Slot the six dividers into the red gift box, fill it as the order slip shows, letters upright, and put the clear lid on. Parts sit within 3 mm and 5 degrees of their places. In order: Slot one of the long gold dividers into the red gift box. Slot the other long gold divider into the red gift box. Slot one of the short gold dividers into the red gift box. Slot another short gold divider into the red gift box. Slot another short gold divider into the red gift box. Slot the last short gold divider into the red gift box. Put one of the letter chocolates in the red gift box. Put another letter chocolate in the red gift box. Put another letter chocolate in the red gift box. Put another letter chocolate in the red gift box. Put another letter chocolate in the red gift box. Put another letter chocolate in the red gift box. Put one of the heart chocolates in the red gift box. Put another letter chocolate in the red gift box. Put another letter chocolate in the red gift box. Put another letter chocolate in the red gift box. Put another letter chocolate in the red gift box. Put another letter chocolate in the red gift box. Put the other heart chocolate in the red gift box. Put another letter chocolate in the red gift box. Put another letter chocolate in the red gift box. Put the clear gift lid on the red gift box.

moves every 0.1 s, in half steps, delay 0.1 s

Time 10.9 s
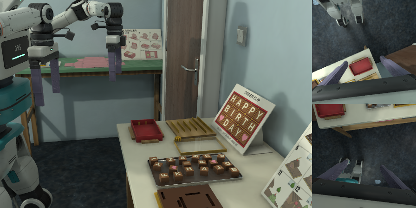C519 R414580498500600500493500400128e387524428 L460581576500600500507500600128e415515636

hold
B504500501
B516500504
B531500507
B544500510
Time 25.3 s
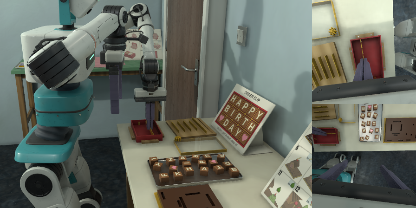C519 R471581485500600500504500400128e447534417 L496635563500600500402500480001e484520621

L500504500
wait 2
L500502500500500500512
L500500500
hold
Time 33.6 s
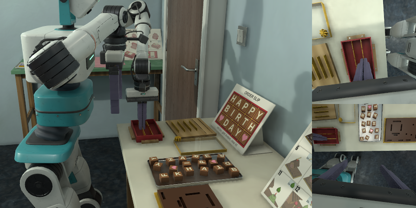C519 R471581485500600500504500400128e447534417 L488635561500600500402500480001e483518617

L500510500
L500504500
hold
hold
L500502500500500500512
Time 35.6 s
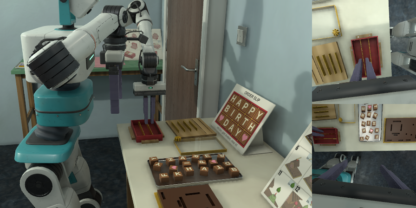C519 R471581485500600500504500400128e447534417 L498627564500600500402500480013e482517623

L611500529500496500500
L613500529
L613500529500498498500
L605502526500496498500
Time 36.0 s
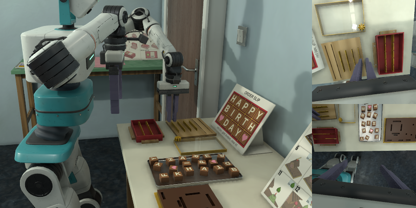C519 R471581485500600500504500400128e447534417 L526627571499600500403499477013e486528624

L594502523
L565502515502498498500
L535502507
L514504502
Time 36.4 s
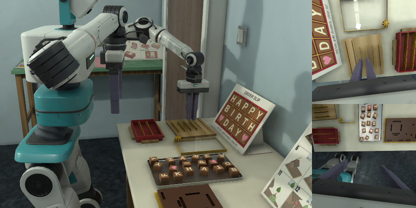C519 R471581485500600500504500400128e447534417 L542628575498600500403498475013e489535620

L504506499
L502508500
L502506500
hold
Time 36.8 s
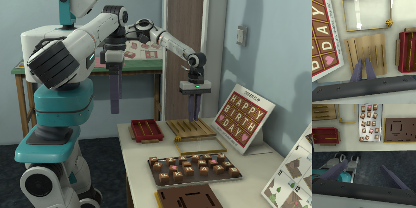C519 R471581485500600500504500400128e447534417 L544629575499600500403499474013e489536619

L500500500
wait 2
L500504500
L498510498
L498522498
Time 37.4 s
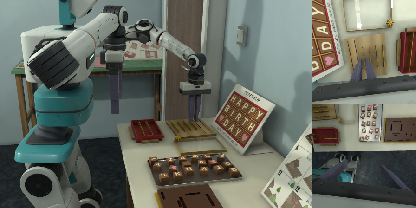C519 R471581485500600500504500400128e447534417 L545630575500600500403500474013e489537619

L500528500
L500522500
L500514498
hold
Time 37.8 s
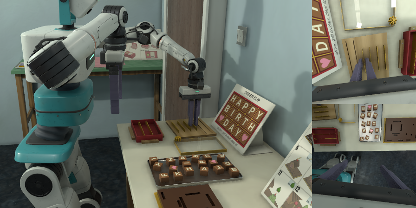C519 R471581485500600500504500400128e447534417 L544635575500600500403500474013e490540618

L500502500
L500500502500500500486
hold
L500500500
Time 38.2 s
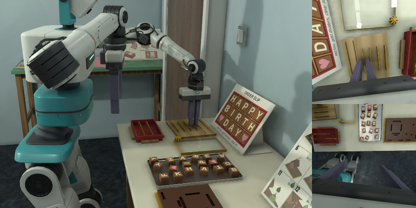C519 R471581485500600500504500400128e447534417 L544636575500600500403500475013e490540618

hold
hold
hold
hold
hold
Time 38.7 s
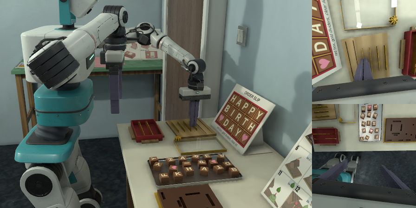C519 R471581485500600500504500400128e447534417 L544636575500600500403500474001e490540618

L500490500500500500505
L500478500
L500462500e494472503
L494454499500496500500
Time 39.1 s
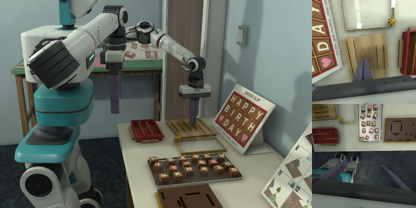C519 R471581485500600500504500400128e447534417 L544632575500600500403500474001e490539619

L476468499500480500500
L454486500500462500500
L425496500500440500500e481462539
L403498499500424500500e476458544
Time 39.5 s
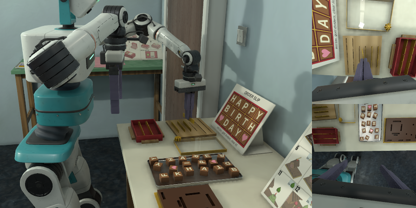C519 R471581485500600500504500400128e447534417 L537626575500600500411500454001e487531622

L395500499500416500500e474450532
L393500499500414502500e472442516
L393500499498414502500
L393500499500414502500
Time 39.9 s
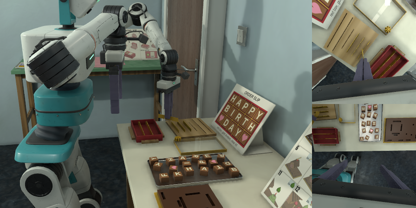C519 R471581485500600500504500400128e447534417 L513626575501600500456500410001e482519629

L397502500500418502500e481470509
L409502499500426502500e492502529
L437502499500448502500e500516526
L466504501500472502500e502512514
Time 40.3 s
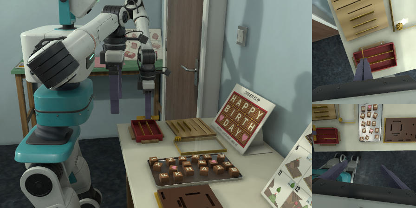C519 R471581485500600500504500400128e447534417 L491626575501600500515500401001e477513633

L486508500e503512508
L498510498e507518507
L500510500e507520509
L500506500e505516509
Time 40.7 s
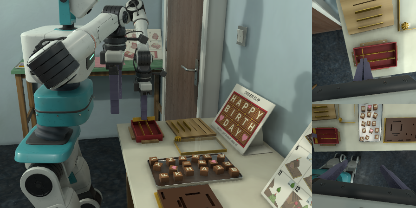C519 R471581485500600500504500400128e447534417 L490628575500600500519500402001e478515634

L500504500500498500500
hold
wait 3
L502502500
L502508500500502500500
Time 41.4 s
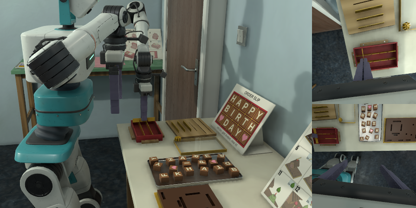C519 R471581485500600500504500400128e447534417 L490629575500600500520500402001e479518635

L500516500
L500522500
L500524500
L500524500e511526505
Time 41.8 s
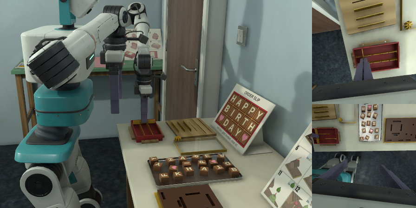C519 R471581485500600500504500400128e447534417 L490632575500600500519500402001e480519634

L502518500e508528511
L502510500e505522507
L500504500
hold
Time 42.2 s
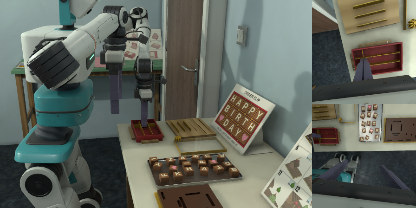C519 R471581485500600500504500400128e447534417 L490636575500600500519500402001e482524635

hold
L500500500500500500512
hold
hold
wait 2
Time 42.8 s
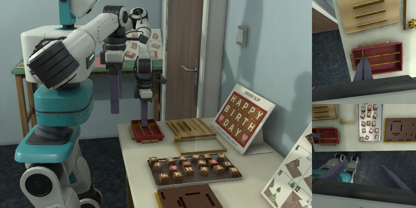C519 R471581485500600500504500400128e447534417 L490636575500600500519500402001e482525635

hold
hold
hold
L500490500
L500480500
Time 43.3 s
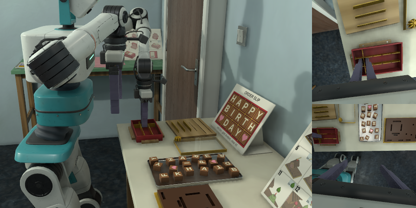C519 R471581485500600500504500400128e447534417 L490636575500600500519500402013e482525635

L500468500
L504462499500504500500
L522470499500518500500
L542486498500536500500
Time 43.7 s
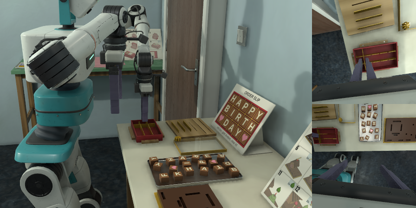C519 R471581485500600500504500400128e447534417 L491628575500600500516500401013e479521637

L564498499500558500500
L583500499500576500500
L591500497500584500500
L592500497500586500500
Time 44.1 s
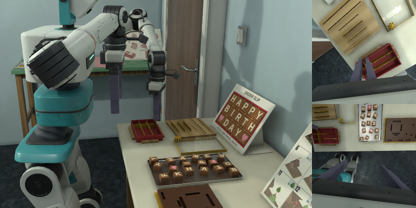C519 R471581485500600500504500400128e447534417 L509627574500600500461500408013e482528637

L594502497500588498500
L592502497500586498500e520532469
L589500498500582498500e519528463
L580500497500574498500
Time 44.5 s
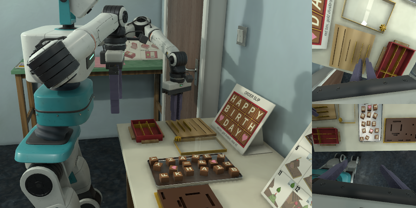C519 R471581485500600500504500400128e447534417 L529627573499600500413499450013e487536630

L554502498500552498500
L530504500500528498500
L512506500500512498500
L504506499
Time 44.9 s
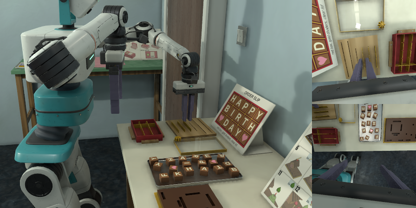C519 R471581485500600500504500400128e447534417 L537628573499600500403499474013e488539626

L502506500
L500506500
hold
hold
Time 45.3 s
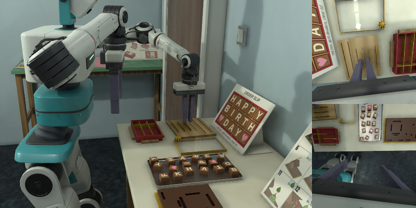C519 R471581485500600500504500400128e447534417 L538630573500600500403500474013e488540626

hold
L500504500
L500510500
L500520500
L502528500
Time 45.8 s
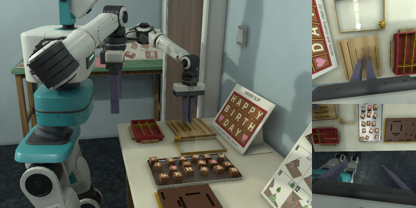C519 R471581485500600500504500400128e447534417 L537632573500600500403500474013e489541626

L502524500
L500514500
hold
hold
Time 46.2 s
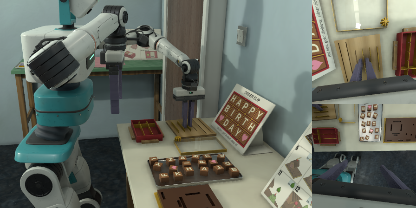C519 R471581485500600500504500400128e447534417 L538635573500600500403500474013e489543625

L500500500500500500486
hold
hold
hold
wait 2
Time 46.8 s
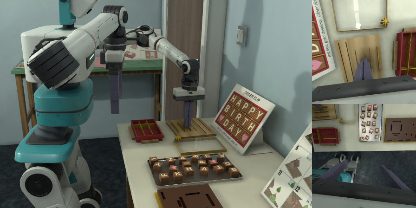C519 R471581485500600500504500400128e447534417 L538635573500600500403500474001e489543625

hold
hold
L500490500500500500505
L500478500
